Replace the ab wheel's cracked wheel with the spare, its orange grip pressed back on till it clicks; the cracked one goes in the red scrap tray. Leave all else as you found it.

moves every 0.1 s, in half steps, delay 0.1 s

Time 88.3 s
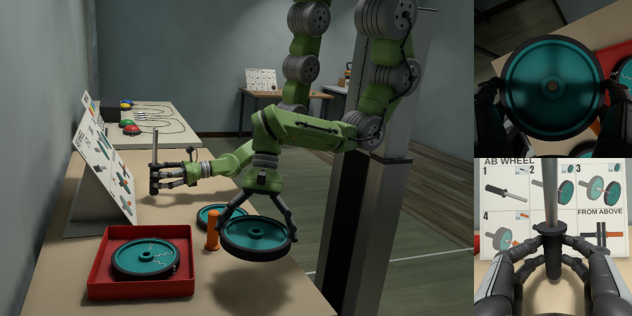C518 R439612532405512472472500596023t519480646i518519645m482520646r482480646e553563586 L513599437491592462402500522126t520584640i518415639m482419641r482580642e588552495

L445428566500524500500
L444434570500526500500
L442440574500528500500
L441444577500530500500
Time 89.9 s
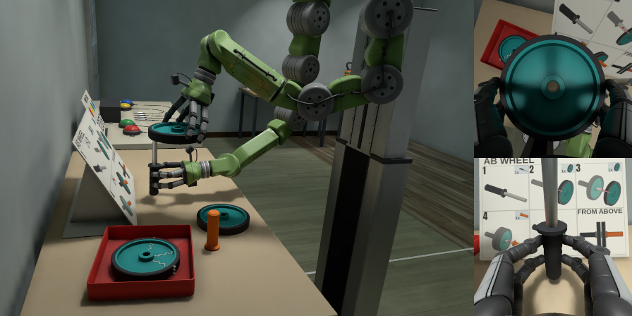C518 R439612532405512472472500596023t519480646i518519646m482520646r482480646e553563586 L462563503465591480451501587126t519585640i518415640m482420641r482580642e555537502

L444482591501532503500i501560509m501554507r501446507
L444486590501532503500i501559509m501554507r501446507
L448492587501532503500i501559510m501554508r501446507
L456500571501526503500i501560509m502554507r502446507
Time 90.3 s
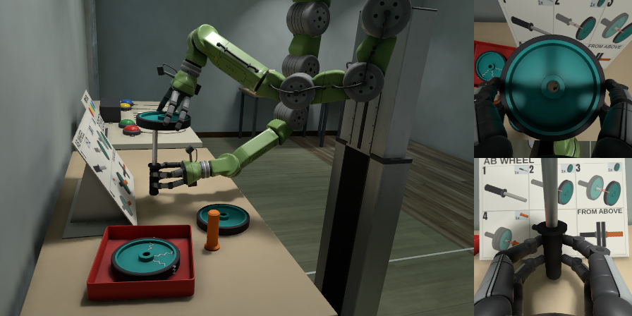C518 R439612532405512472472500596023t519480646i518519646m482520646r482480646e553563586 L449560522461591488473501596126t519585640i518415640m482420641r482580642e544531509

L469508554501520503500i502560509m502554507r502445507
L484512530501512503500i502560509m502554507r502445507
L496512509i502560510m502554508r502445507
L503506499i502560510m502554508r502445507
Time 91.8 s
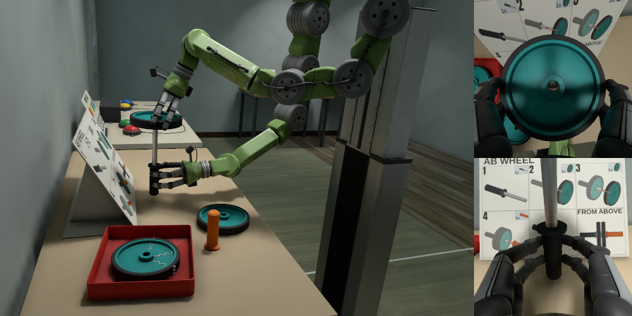C518 R439612532405512472472500596023t518480646i518519646m482520646r482480646e553564586 L443563532459591494485500599126t519585640i518415640m482420641r482580642e539529513

Li502560509m502554507r502445507
Li502560509m502554507r502445507
L503500499t497466509i502560509m502554507r502445507
L503504499503500503500i502560509m502554507r502445507
L500510500505500504500i502560509m502554507r502445507
L503516499i502560509m502554507r502445507
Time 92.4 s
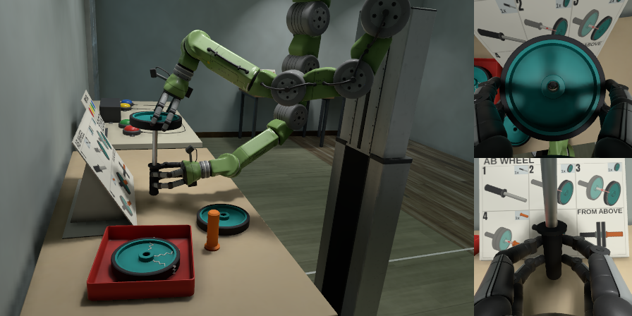C518 R439612532405512472472500596023t518480646i518519646m482520646r482480646e553564586 L442564532458590495485499599126t519585640i518415640m482420641r482580642e539530513

L503520499i502560509m502554507r502445507
L503522499t497467509i502560509m502554507r502444507
L503526499i502560509m502554507r502444507
L503536499i502561509m502554508r502444507
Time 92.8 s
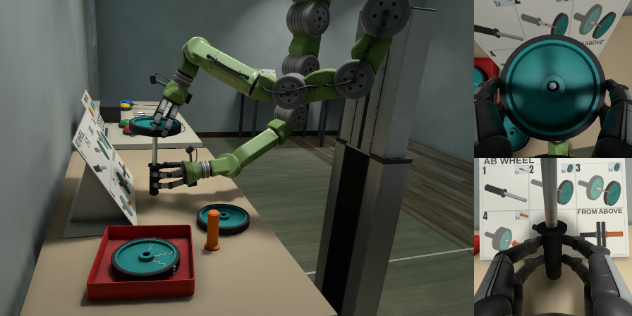C518 R439612532405512472472500596023t518480646i518519645m482520646r482480646e553563586 L442570532457590495485498599126t519585640i518415640m482420641r482580642e540532512

L503550499i502561509m502554508r502444507
L503564499i502561509m502554508r502444507
L503570499499502502500i502561509m502554508r502444507
L503572499i502561509m502554508r502444507
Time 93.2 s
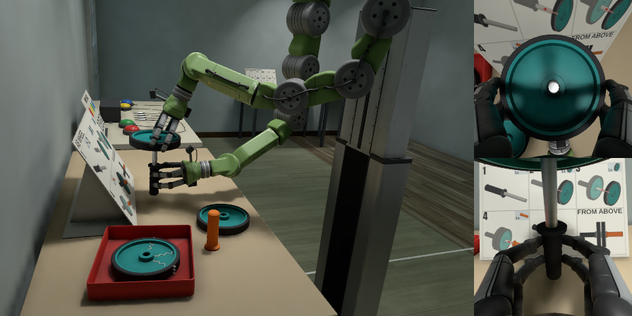C518 R439612532405512472472500596023t518480646i518519645m482520646r482480646e553564586 L442582532458590495485498599126t519585640i518415640m482420642r482580642e541536512

L503566499i502561509m502554508r502444507
L502552501i502561509m503554508r503444507
L502536501i502561509m503554508r503444507
L503522499i502561509m503554508r503444507
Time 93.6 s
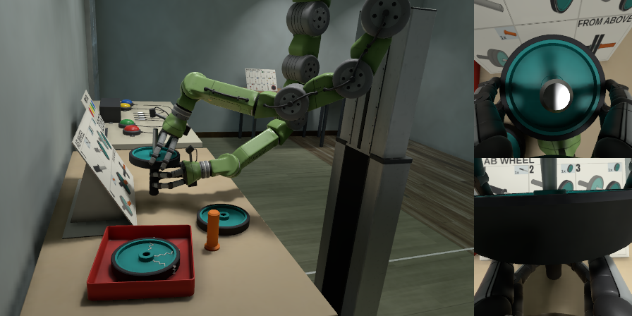C518 R439612532405512472472500596023t518480646i518519645m482520646r482480646e553564586 L441596532457590495486499599126t519585640i518415640m482420642r482580642e542540512

L504510500i502561509m503554508r503444507
Li503561509m503554508r503444507
Li503561509m503554508r503444507
Li503561509m503554508r503444507
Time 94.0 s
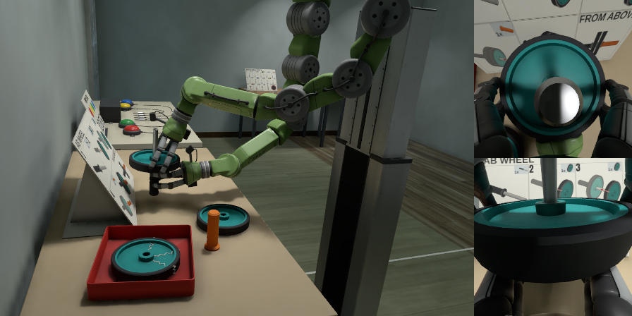C518 R439612532405512472472500596023t518480646i518519645m482520646r482480646e553564586 L441597532457590495486499599126t519585640i518415640m482420641r482580642e542540512

Li503561509m503554508r503444507
L503500499t498484506i501530510m501527508r501472508
L503498499t499500500i500500501m500500501r500500501
L503488499t500501500i500499500m500499500r500501500
L504470500t500501499i500499499m500499499r500501499
L504444500t500501499i500499498m500500499r500500499
L504418500t500502498i500497497m500498498r500502498
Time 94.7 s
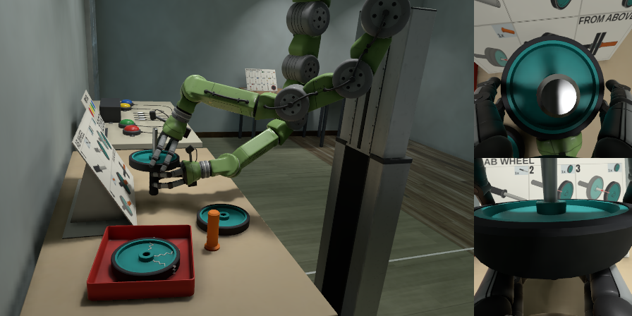C518 R439612532405512472472500596023t518480646i518519646m482520646r482480646e553564586 L442593532457590495486498599126t519587639i518413639m482417641r482582641e543539512

L503400499t500508493i500491494m500489493r500510494
L504392500t500511490i500486491m500482490r500517490
L504396500t500509493i500489493m500485492r500514492
L504414500t500504497i500495497m500494496r500507496
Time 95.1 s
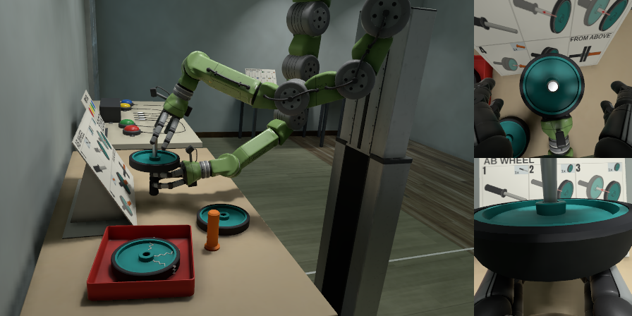C518 R439612532405512472472500596023t518480646i518519646m482520646r482480646e553563586 L442573532456590496486498599126t519597630i518402632m482403633r482595634e541533512

L508434490501498498500i500500501
L516454476501496498500i500501500
L531472454499494497500i500501501
L552486435499490497500
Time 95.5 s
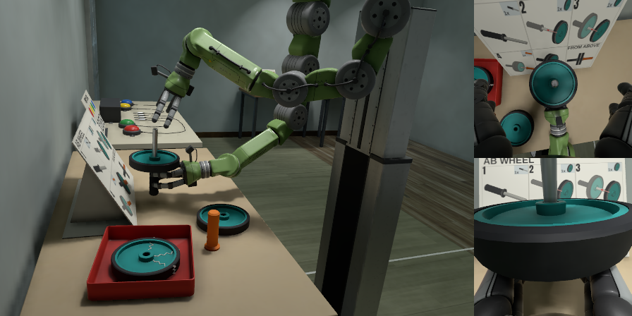C518 R439612532405512472472500596023t518480646i518519646m482520646r482480646e553563586 L444560529457590495484498599126t519599629i518401631m482402631r482599631e542531511

L571498425499488497500
Rt501532483i500458474 L582512425499488497500
L586526431499488497500
L589540439500486496500
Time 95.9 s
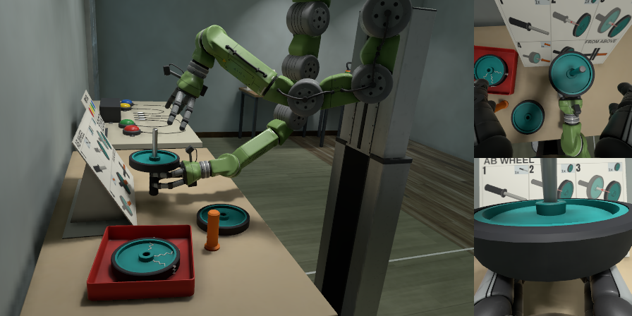C518 R439612532405512472472500596023t518480646i518519646m482520646r482480646e553564586 L457560516458591492478498597126t519599629i518401631m482402631r482599631e552536505

L589552450498486495500
L586562457498488495500
L583570467499490497500
L579580476499490497500
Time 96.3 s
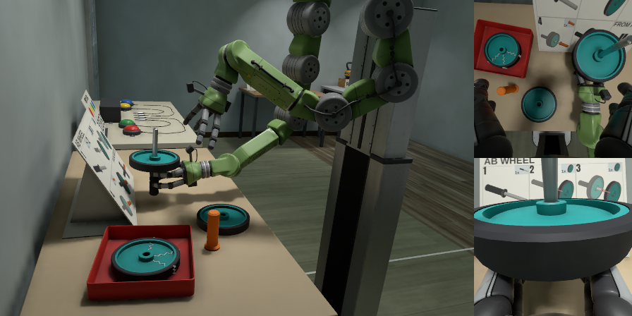C518 R439612532405512472472500596023t519480646i518519646m482520646r482480646e553563586 L475571505461591489469499595126t519599629i518401631m482402631r482599632e570544500

L572586482499490497500
L564592487499492497500
L553598491499494497500
L545604496
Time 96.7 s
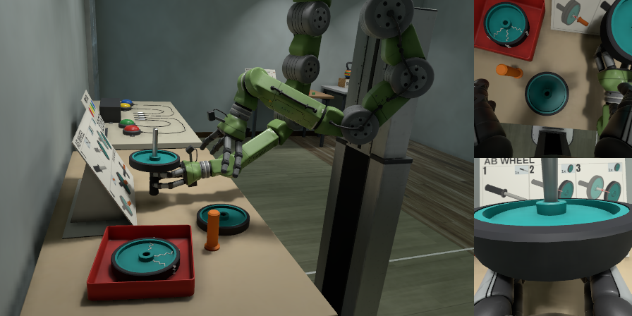C518 R439612532405512472472500596023t519480646i518519646m482520646r482480646e553563586 L492592500464592485462500593126t519599629i518401631m482402631r482599632e590552496

L533602498500498500500
L523596501500498500500
L514576502
L508550501
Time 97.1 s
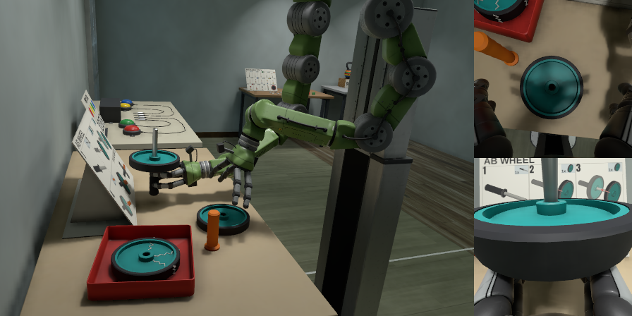C518 R439612532405512472472500596023t519480646i518519646m482520646r482480646e553563586 L498613500465592484460500592126t519599629i518401631m482402631r482599632e596555495

L504526502
L504510502
hold
hold
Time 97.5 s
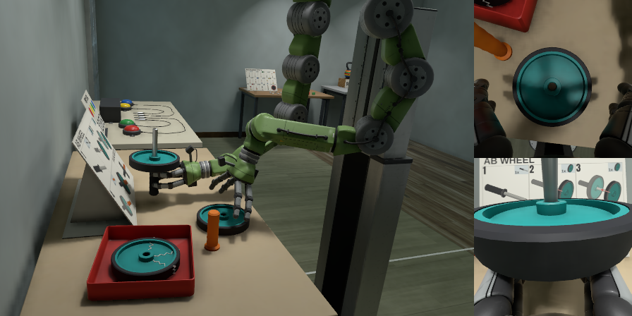C518 R439612532405512472472500596023t519480646i518519646m482520646r482480646e553563586 L498618500465592485460500592126t519599629i518401631m482402631r482599632e596556495

hold
L500500500
hold
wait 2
L503510499
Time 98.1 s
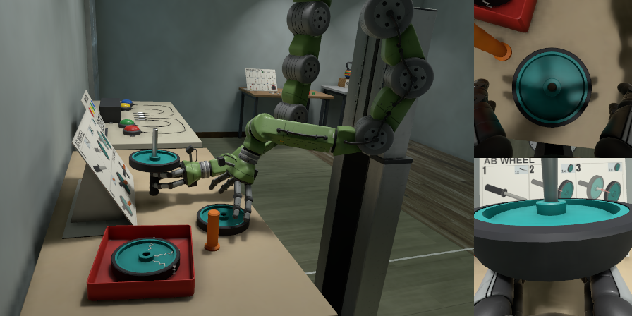C518 R439612532405512472472500596023t519480646i518519646m482520646r482480646e553563586 L498618500464592485460500592126t519599629i518401631m482402631r482599632e596556495

L503524499499498502500
L503538499
L503542499
L503536499
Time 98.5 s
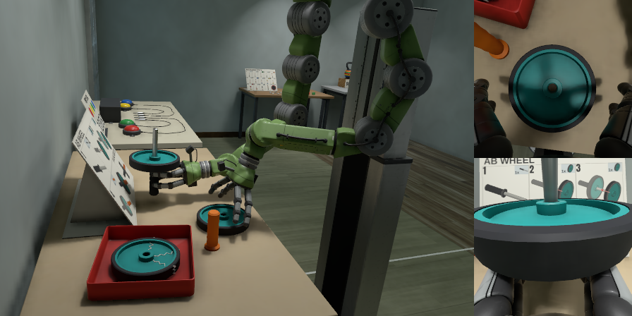C518 R439612532405512472472500596023t519480646i518519646m482520646r482480646e553563586 L498623500464592484460500591126t519599629i518401631m482402631r482599632e596556495

L502524501
L502512501
hold
hold
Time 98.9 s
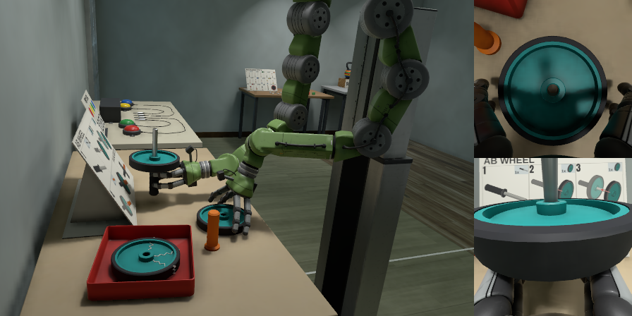C518 R439612532405512472472500596023t519480646i518519646m482520646r482480646e553563586 L498629500464592484460500591126t519599629i518401631m482402631r482599632e595557495

hold
L504498500t500495505i500504502m500506504r500496502
L506498500t500489509i500510506m500512508r500490506
Lt500487510i500511506m500512508r500489506
Lt500487509i500510506m500510506r500490506
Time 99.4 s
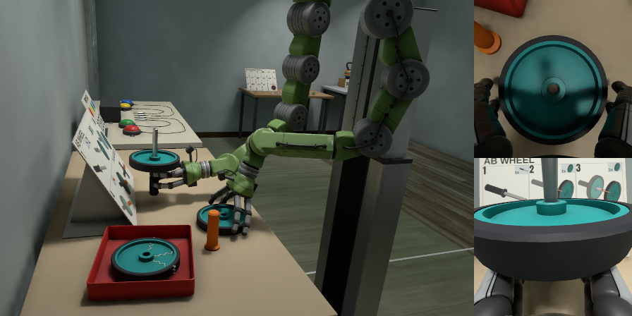C518 R439612532405512472472500596023t519480646i518519646m482520646r482480646e553563586 L499629500464592484460500592126t519589637i518409636m482411638r482590636e596557495

Lt500489507i500510506m500510506r500490506
Lt500502499i500505504m500501501r500489508
Lt500495502i500508504m500508504r500494503
L503500499t500481507i500528510m500529510r500475508
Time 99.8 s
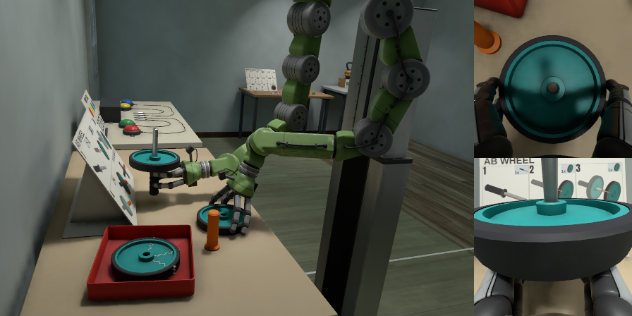C518 R439612532405512472472500596023t519480646i518519646m482520646r482480646e553563586 L499629500464592484460500592126t519587639i518412639m482414640r482586640e596557495

L503486499t500466510i500548511m500550511r500453510
L503466499t499462510i500556510m500555509r500448509
L498440499t499462510r500450508
L497422501
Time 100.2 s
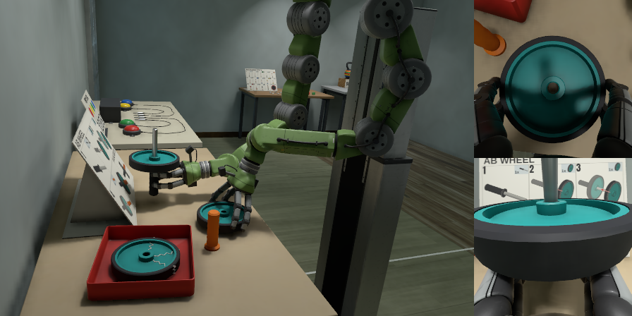C518 R439612532405512472472500596023t519480646i518519646m482520646r482480646e553564586 L499622500464592484460500592126t519584640i518415639m482419641r482581641e597556495

L491406501
L484396502500502500500
L473394502500504500500
L464396503
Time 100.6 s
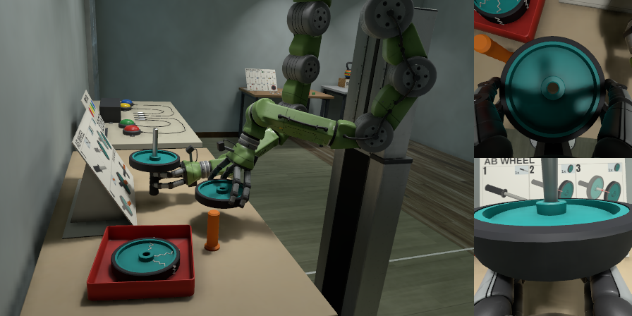C518 R439612532405512472472500596023t519480646i518519646m482520646r482480646e553563586 L496604500463592485461500592126t519584641i518415639m482419641r482581641e596554495

L455400505500504500500
L449402509500506500500
L442408515500506500500
L436412519500508500500
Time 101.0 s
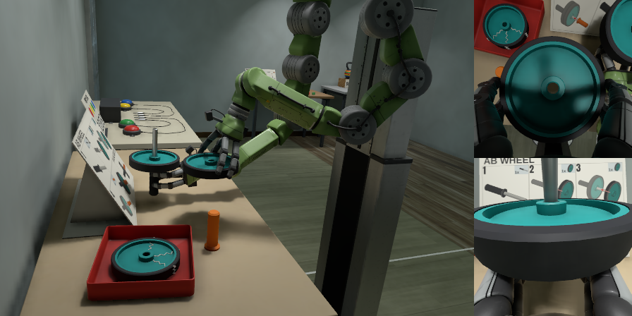C518 R439612532405512472472500596023t519480646i518519646m482520646r482480646e553563586 L486584501463592486464499593126t519584641i518415639m482419641r482581641e584550497

L431420526499508502500
L427428531499510502500
L424438538499510502500t499462509r500452508
L421442546499510502500
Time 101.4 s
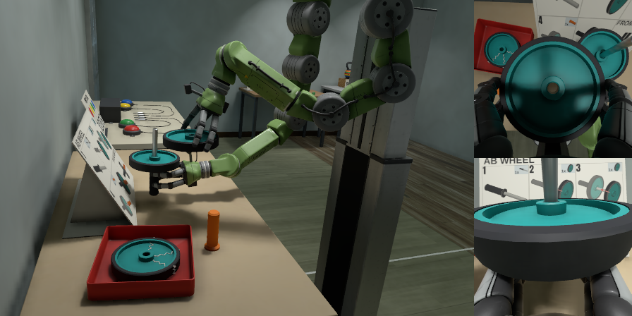C518 R439612532405512472472500596023t519480646i518519646m482520646r482480646e553563586 L468567508462592488471500596126t519584641i518415639m482419641r482581641e561541502

L422454555501512503500
L425464562501512503500
L428478570501512503500
L434490573500512504500
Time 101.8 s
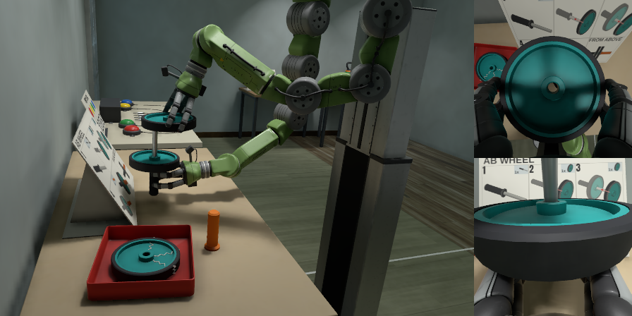C518 R439612532405512472472500596023t519480646i518519646m482520646r482480646e553564586 L452560519461592491478500598126t519584640i518415639m482419641r482581641e548534506

L450504566500510504500
L466514551501508503500
L484520528
L498516510
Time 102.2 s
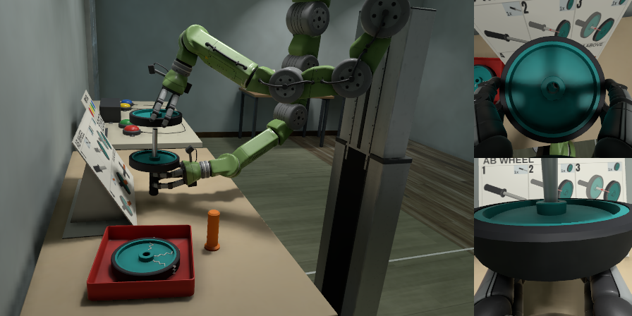C518 R439612532405512472472500596023t519480646i518519646m482520646r482480646e553564586 L441562532460592493485500599126t519584640i518415639m482419641r482581641e537528513

L504510502
hold
Lt498461509i501556509m501553508r501453508
hold
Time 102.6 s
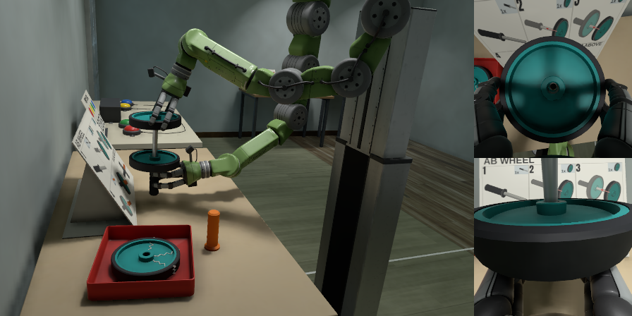C518 R439612532405512472472500596023t519480646i518519646m482520646r482480646e553564586 L441564532460591494485500599126t519584640i518415639m482419641r482581641e537529513

hold
hold
hold
L507496499
hold
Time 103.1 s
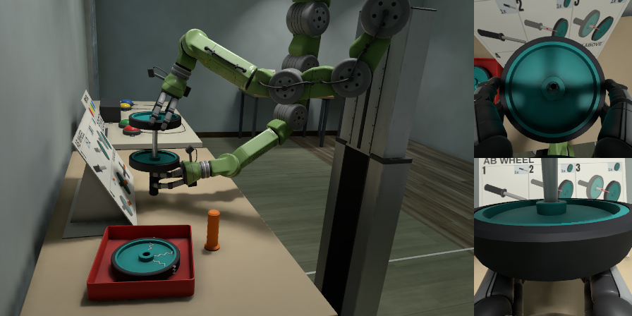C518 R439612532405512472472500596023t519480646i518519646m482520646r482480646e553564586 L442564532459591494485500599126t519584640i518415639m482419641r482581641e538529513

hold
Lt499460509i501556509m501552508r501454508
hold
L503498499
L503502499502500505500
L503508499506502507500
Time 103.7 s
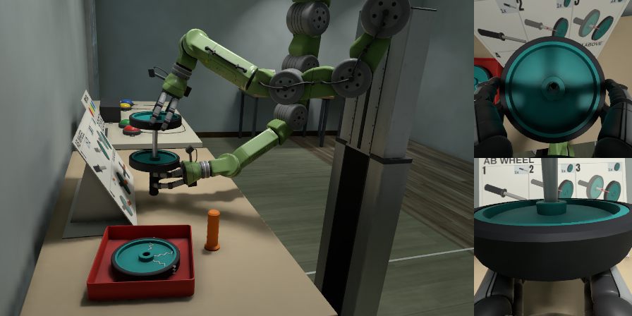C518 R439612532405512472472500596023t519480646i518519646m482520646r482480646e553564586 L442564532459591494485500599126t519584640i518415639m482419641r482581641e538529513

L504514500
Ri500458475r500544471 L503516499501500503500
L503520499
L503524499i501556509m501552508r501455508
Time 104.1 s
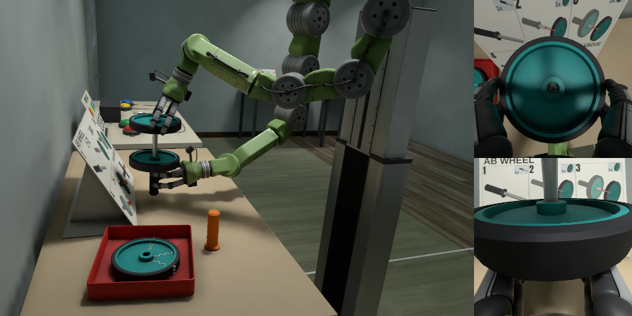C518 R439612532405512472472500596023t519481646i518519646m482520646r482480646e553564586 L441568532457590496485497599126t519584640i518415639m482419641r482581641e540532512

L503534499
L503546499
L503558499
L503566499t498459509i501556509m501552508r501455508
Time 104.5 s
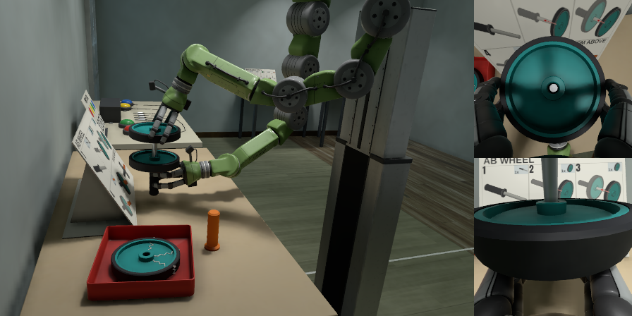C518 R439612532405512472472500596023t519481646i518519646m482520646r482480646e553564586 L441575532457590496485497599126t519584640i518415639m482419641r482581641e541535512

L503558499
L503546499
L503528499i501556509m501552508r501455508
L503514499t499458510i501556510m501552509r501455509
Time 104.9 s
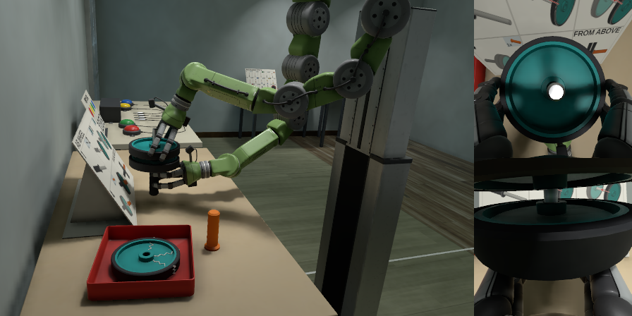C518 R439612532405512472472500596023t519480646i518519646m482520646r482480646e553564586 L441589532457590496485497599126t519584640i518415639m482419641r482581641e542539512

L503504499i501556510m501552509r501455509
Li501556509m501552508r501456508
Li501555509m501551508r501456508
Li501555509m501551508r501456508
